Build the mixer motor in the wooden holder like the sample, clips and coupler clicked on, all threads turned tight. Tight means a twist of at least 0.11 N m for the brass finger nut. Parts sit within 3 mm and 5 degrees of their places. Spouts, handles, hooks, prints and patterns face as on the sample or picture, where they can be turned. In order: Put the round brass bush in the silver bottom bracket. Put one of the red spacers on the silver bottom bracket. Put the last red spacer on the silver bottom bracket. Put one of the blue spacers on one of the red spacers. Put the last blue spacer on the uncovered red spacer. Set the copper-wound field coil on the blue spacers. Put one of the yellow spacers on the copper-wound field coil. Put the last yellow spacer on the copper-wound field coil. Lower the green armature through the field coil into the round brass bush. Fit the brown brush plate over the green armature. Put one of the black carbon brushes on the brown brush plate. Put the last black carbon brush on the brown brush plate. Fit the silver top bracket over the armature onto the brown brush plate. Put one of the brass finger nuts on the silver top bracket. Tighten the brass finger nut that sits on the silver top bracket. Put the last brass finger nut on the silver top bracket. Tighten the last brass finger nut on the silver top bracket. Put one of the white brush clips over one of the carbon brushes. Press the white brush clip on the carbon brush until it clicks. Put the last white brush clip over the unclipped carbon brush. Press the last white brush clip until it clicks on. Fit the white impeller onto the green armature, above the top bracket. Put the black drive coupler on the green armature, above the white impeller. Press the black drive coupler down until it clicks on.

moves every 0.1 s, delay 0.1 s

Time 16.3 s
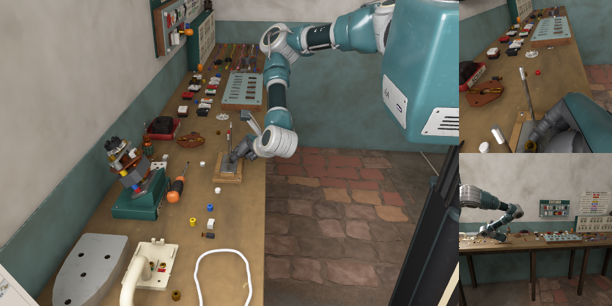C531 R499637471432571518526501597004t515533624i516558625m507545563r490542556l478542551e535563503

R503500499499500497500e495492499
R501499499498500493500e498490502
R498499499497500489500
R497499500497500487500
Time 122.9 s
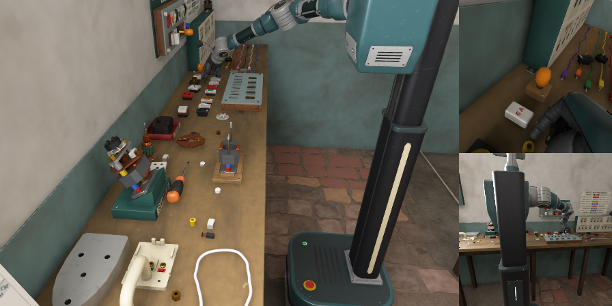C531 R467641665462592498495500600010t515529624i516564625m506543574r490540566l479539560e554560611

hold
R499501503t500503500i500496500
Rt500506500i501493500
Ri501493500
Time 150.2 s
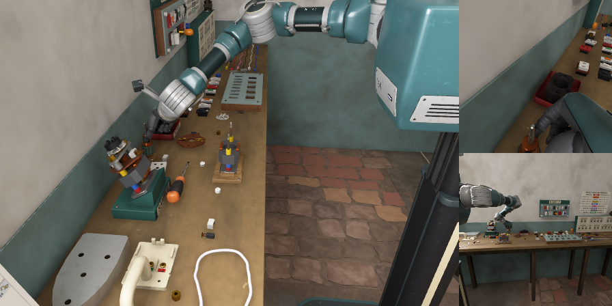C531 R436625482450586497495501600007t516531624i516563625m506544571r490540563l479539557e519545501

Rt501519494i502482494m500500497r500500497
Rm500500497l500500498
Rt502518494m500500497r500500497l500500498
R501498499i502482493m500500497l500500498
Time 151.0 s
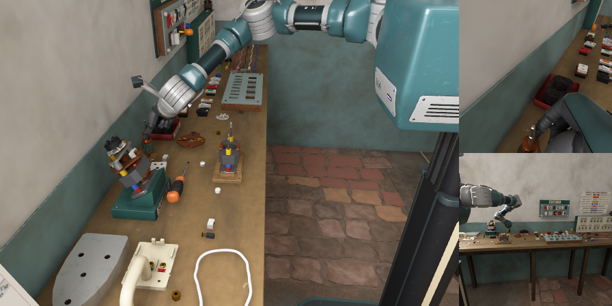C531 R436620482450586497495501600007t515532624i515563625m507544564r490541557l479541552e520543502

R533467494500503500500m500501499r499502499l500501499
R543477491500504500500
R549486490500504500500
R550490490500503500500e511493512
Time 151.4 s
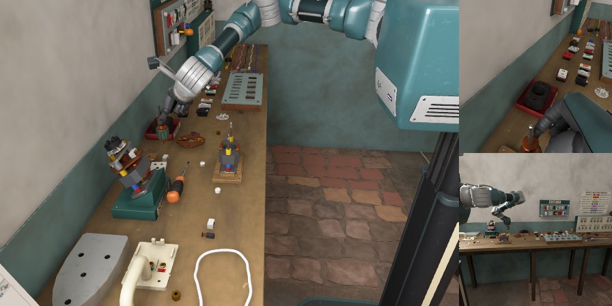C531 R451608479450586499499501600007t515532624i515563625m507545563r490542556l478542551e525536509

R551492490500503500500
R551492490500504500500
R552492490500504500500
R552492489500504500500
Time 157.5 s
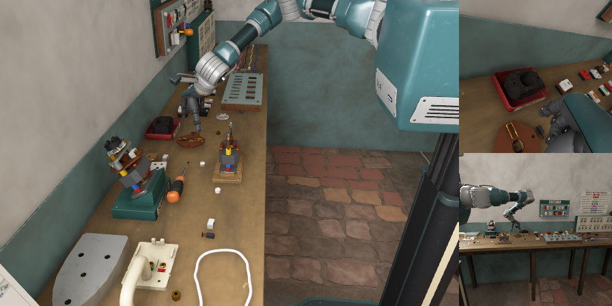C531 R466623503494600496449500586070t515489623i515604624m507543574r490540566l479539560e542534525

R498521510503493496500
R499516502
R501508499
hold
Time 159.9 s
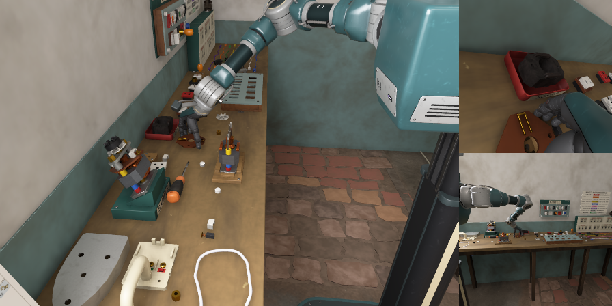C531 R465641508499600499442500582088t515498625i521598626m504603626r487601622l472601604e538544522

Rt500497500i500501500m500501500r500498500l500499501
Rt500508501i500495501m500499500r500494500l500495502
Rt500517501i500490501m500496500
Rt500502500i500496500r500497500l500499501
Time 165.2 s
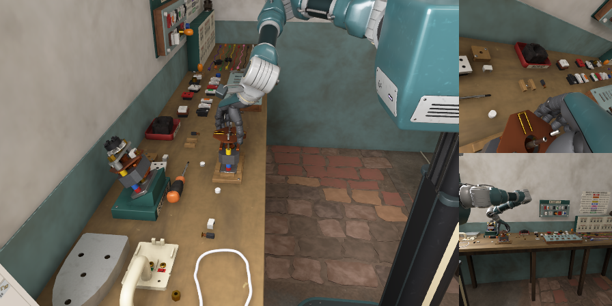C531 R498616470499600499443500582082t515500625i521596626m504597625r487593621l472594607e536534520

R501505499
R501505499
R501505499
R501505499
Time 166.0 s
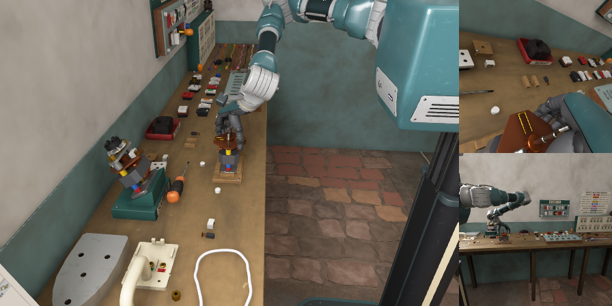C531 R498621470499600499443500582082t515500625i521596626m504597625r487593621l472594607e535537519

hold
hold
Rt500514501i500492501
Rt500506501i500497501m500499500r500499500
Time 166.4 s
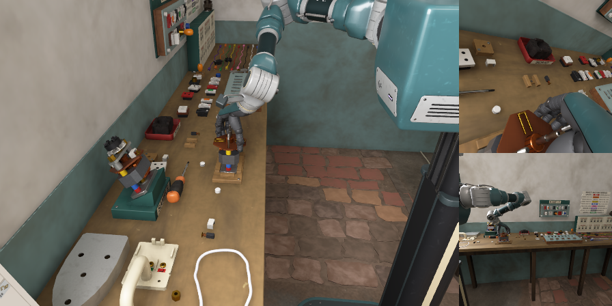C531 R498622470499600499443500582082t515500625i521596626m504597625r487594621l472594607e535537519

Rt500499500i500501500m500501500r500501500
Rt500499500i500501500l500501500
Rt500499500i500502500m500502500r500502500l500502499
Rt500498500i500502500m500503500r500503500l500503499
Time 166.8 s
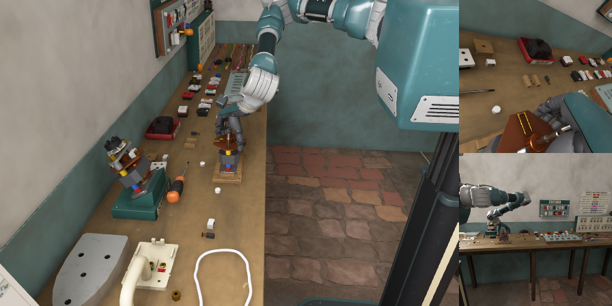C531 R498622470499600499443500582085t515498625i521598625m504598625r487595621l472595607e535537519

Rt500496500i500504500m500505500r500505500l500504498
Rt500494500i500504500r500508500l500508496
Rt500495499l500508496
R501499499l500506497
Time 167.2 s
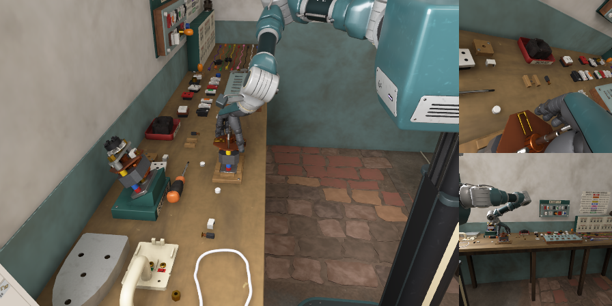C531 R498622470499600499443500582096t515492624i522603625m504603625r487602621l472599605e535537519

R501494499
R501486499
R501476498
R501468498l500499500e507482504
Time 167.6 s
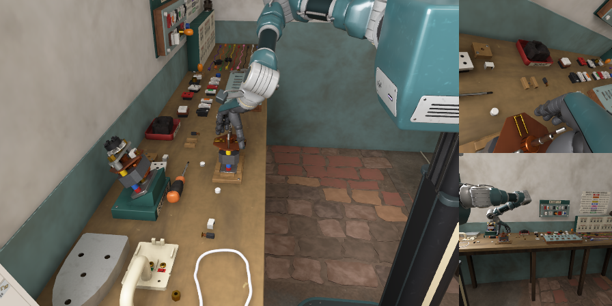C531 R498618470499600499443500582096t515491624i522601626m504603625r487604621l472603603e536536520

R501466499e508480504
R501469499
R501478499
R501486499
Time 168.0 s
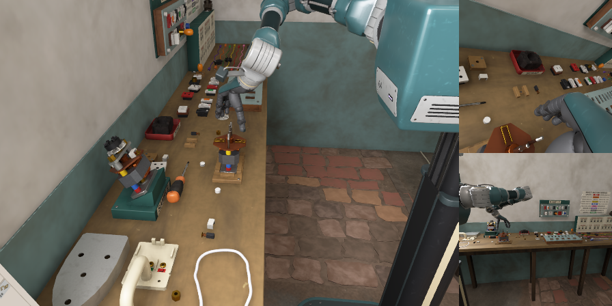C531 R498605470499600499443500582096t515491624i521601626m504604625r487604621l472602603e539528521

R501493499
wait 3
Ri499502499m500499500l500501500
Rt501499500i498503499m500485499r500492501l500500501
Rt500498500i496504499m501455484r500468496l501482506
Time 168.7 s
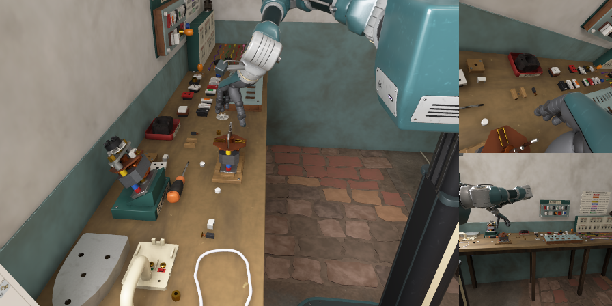C531 R498602470499600499443500582096t515491624i521601626m504603625r487604621l472603603e540527522

Rt500498500i495505498m501448464r502442472l505450499
Rt500498500m502461454r503448448l507439472
Rm501484467r503473456l505460454
Rl502486462
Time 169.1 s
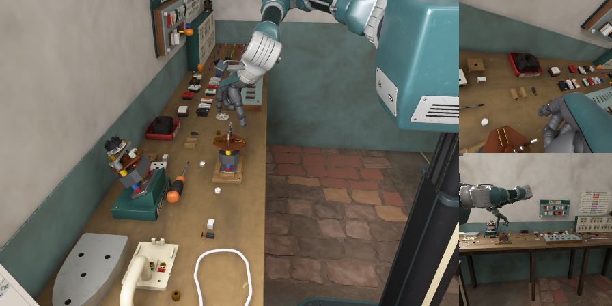C531 R498602470499600499443500582073t515489623i516605624m505548590r489545593l477552600e540527522

Rm500499495l500500484
Rr500500495l501500495
Rr500501495l500501497
Rr500500498l501500498
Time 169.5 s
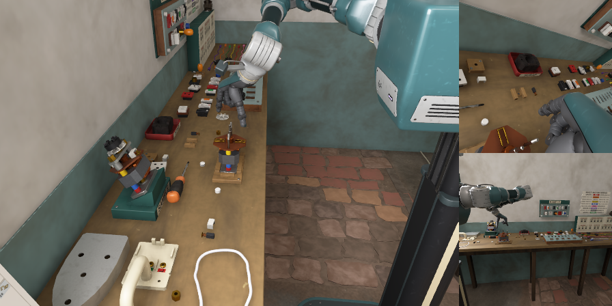C531 R498602470499600499443500582072t515488623i515606624m506543575r490540570l479538562e540527522

R500497500t500510501i500496501r500500499l500501498
R500490502500501500500t500516502i499491502
R497489510500504501500t500516501i500489501
R489500525499510503500t500514500i500487500
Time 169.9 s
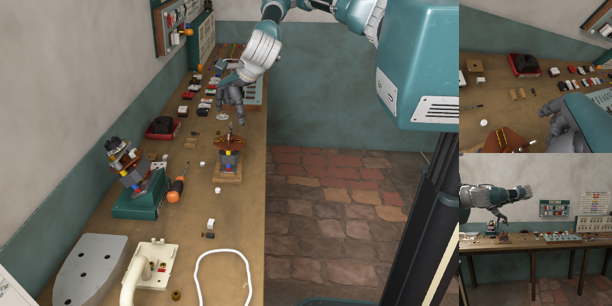C531 R498601471499600499443500582060t515497624i515601625m506543574r490540567l479539560e540526522

R482513538497515505500t500512500i500489500
R480521543497516505500t500512500i500488500
R479524543498516506500t500512500i500488500
R479525542499516506500t500510500i500488500e508510506
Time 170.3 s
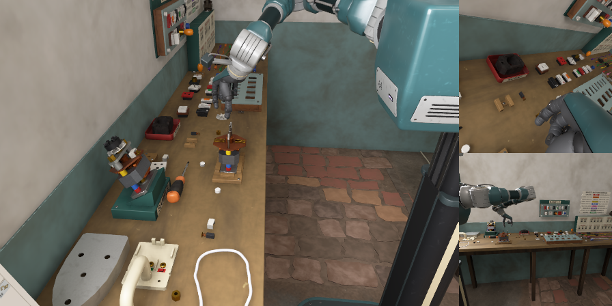C531 R491605485493600496460501592036t515513624i515585626m506543574r490540566l479539559e548530528

R479524542499516506500t500509500i500488500
R480524542499517507500t500508500i500488500
R480525542499517507500t500500499i500497500
R479525542500516507500t501506498i501492498m500500498r500501498l500500499
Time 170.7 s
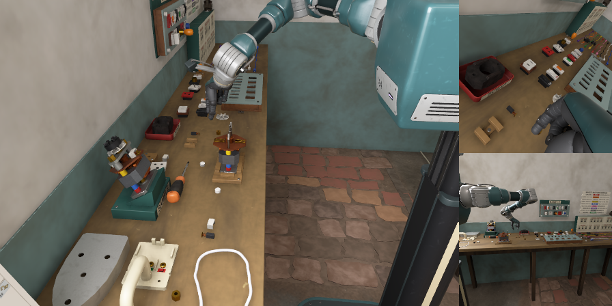C531 R481616504484599497483500599016t515525624i515570626m506543574r490540566l479539559e550534529

R480525539500515506500t500502500i500496500m500501500r500501500l500499500
R482526533500513505500l500500501
R485524523501509504500t500501501m500500501r500500501
R490519511501505503500t500504499i500495498r500499500l501500500
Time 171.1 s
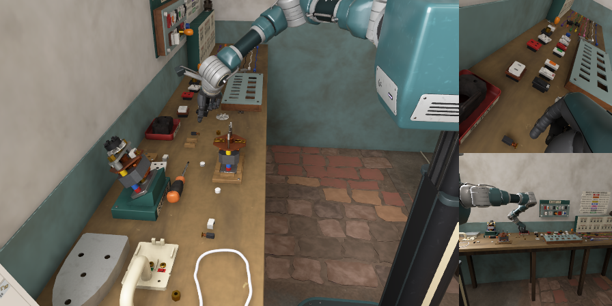C531 R472627522476597501506501600011t515528624i516565626m506544574r490541566l478539559e547540528

R496513502t500501500i499500500
hold
R501501499
hold
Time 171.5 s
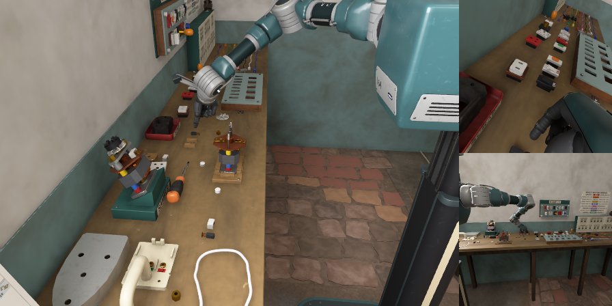C531 R469633525473596503510500599009t515530624i515564625m506543574r490540566l479539559e544544526

hold
R499505498
R497511498
R496515499
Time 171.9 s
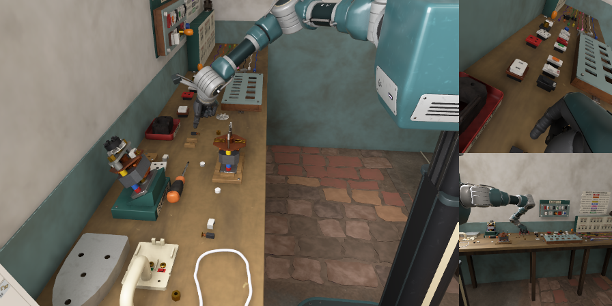C531 R469634525473596503510500599010t515529624i515564626m506543574r490540566l479539559e543544525

R496515500t500502500i501496500e491506493
R497513499i501496499
R498509499t500506499i501492498m500500499r500501498l500500499
R500505499t499500500i500499500m500500501r500501500l500500501
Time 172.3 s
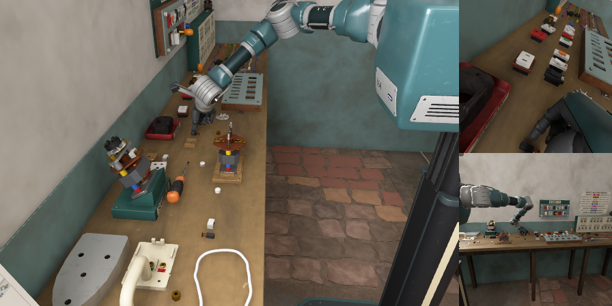C531 R467641525473596503510500600007t515531624i516562626m506543574r490540566l479539559e540547522

Rt500502499i500497499m500501500l500501500
Rt500499501i499503501m500500501r500500501l500500501
Rt500501500i500499500
Rt501505499i501495499m500500498r500500498l500500498
Rt501510497i502489497m500500497r500500497l501500497
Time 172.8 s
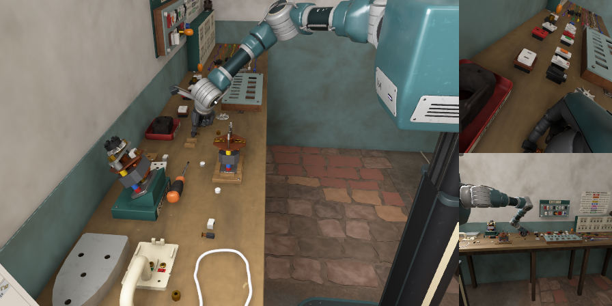C531 R467642525473596503510500600004t515533624i516560625m506543574r490541566l479539560e539548522

Rt501509497m500500497
Rt501508498m500500497r500500497l501500497
Rm500500497r500500497
Ri501493497m500500497l500500498
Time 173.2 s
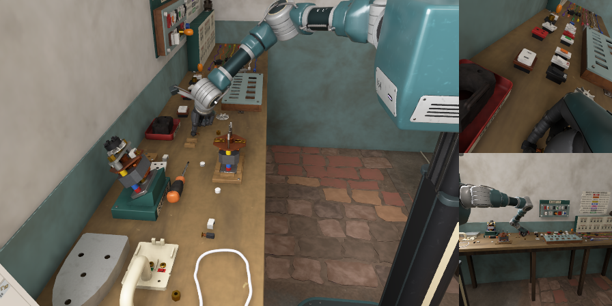C531 R467643525473596503510500600000t516536623i517555624m506544571r490540563l479539557e539548522

Rt500508498i501492497m500500497r500500497l500500498
Rm500500497l500500498
R501498499
R501491499t501509497m500500497r499501498l500501498
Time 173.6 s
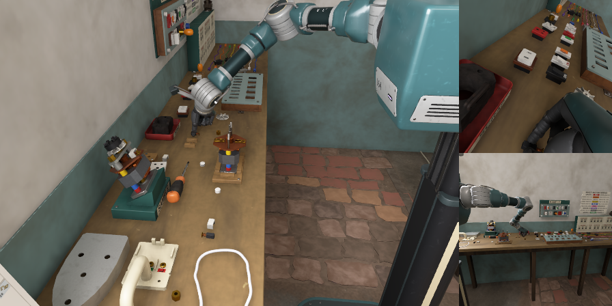C531 R467643525473596503510500600000t515536624i516555624m506544567r491540559l479539554e539548522

R502482497
R507472489
R514465480m500501498r500501499l500501499
R520465471
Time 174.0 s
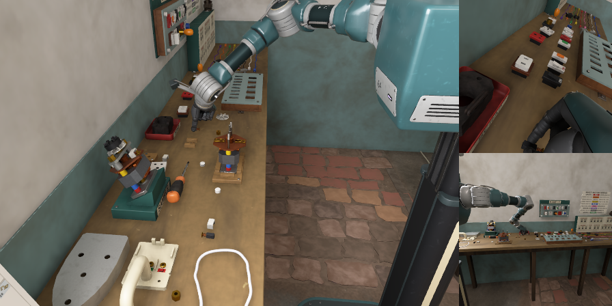C531 R468636523473596502510500600000t515537623i516555624m506544564r490541557l479540552e541545524

R524469464
R526472461i501491497r500501499l500501499
R527474461
R528474460
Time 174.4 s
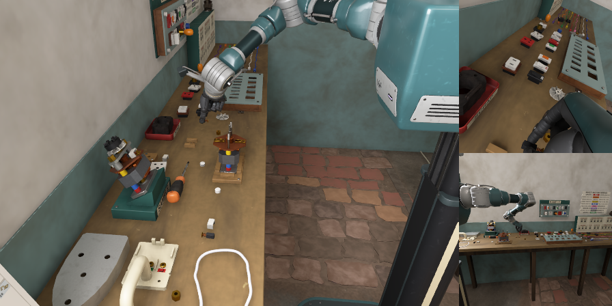C531 R477622509473596503510500600000t515537623i516555624m506545563r490542556l478541551e545539527

R528474460e496489497
R527474460
R527475460
R527475459
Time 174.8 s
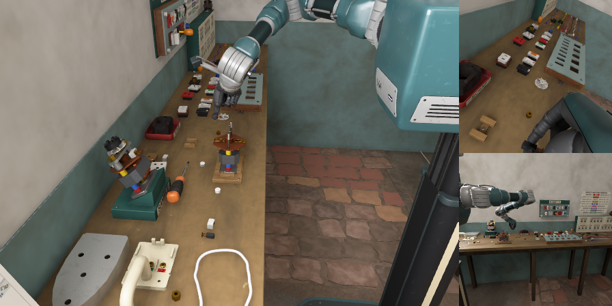C531 R489611493473596503510500600000t515537623i516555625m506545563r490543556l478542550e544535526

R527477459e482487486
R527490460e476485480
R525506464500499499500e472486474
R516523477e477498478
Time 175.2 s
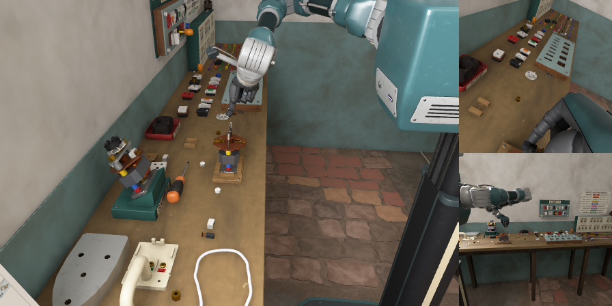C531 R500602476473596503510500600000t515537623i516555625m506545563r490543556l478542550e536530519

R507533490
R503530498
R502519499
R501508499
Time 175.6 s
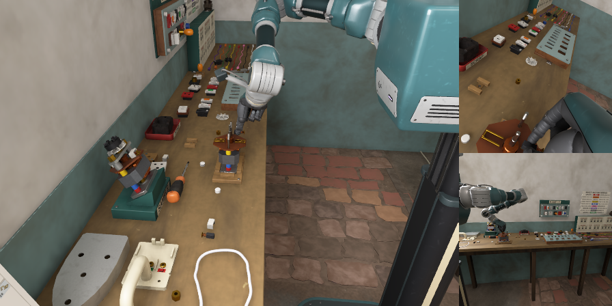C531 R504614470474596502509500600000t515537623i516555625m506545563r490543556l478542550e529533513

R500502498
hold
hold
hold
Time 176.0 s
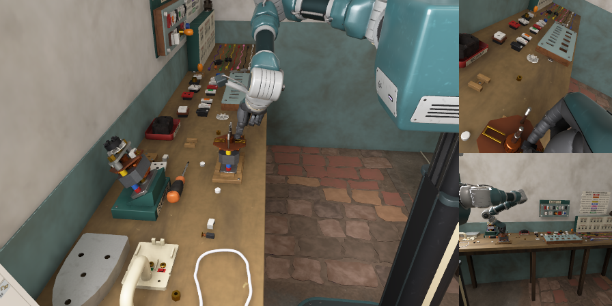C531 R504616470474596502509500600000t515537623i516555625m506545563r490543556l478542550e528534512

R501499499501501500500
R501499498501502500500
R501500498502502500500
R501500498502502500500
R502500498502503500500
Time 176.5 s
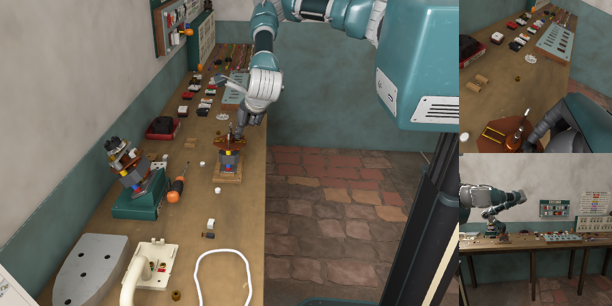C531 R504616470474596504511499599000t515537623i516555625m506545563r490543556l478542550e527535511

R502500498502503500500
R501502499
R500504499501501500500
R500505499
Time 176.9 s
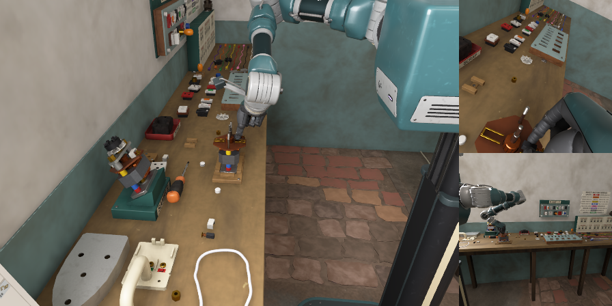C531 R504617470474596507514496599000t515537623i516555625m506545563r490543556l478542550e525536509

R500505499
R500505499
hold
hold
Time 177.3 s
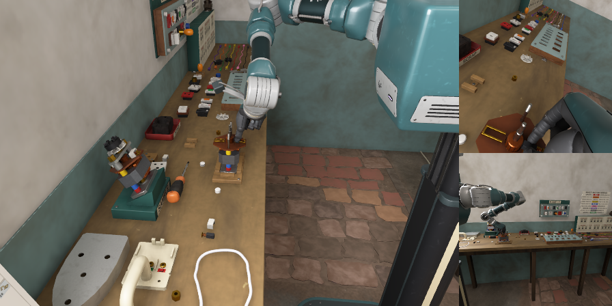C531 R504619470474596508515496599000t515537623i516555625m506545563r490543556l478542550e525537509

hold
hold
Rt501505499i501495499
R501500499500499500500t500501500i500499500
